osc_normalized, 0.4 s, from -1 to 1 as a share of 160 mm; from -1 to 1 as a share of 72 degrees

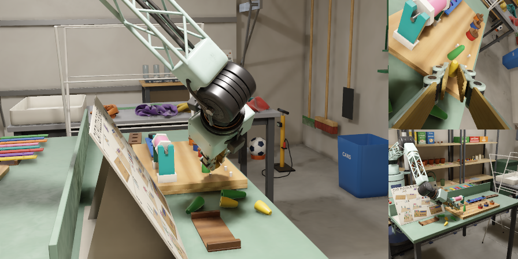R 1043 192 88, 11 80 -60, 83 25 50, 19. Base. Camera 793 -897 396, 18 96 -20, 98 -18 -2

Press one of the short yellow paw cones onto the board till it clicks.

[0.227, 0.330, -0.021, 0.073, 0.330, -0.245, 1.00, 0.000, 0.000, 0.000]
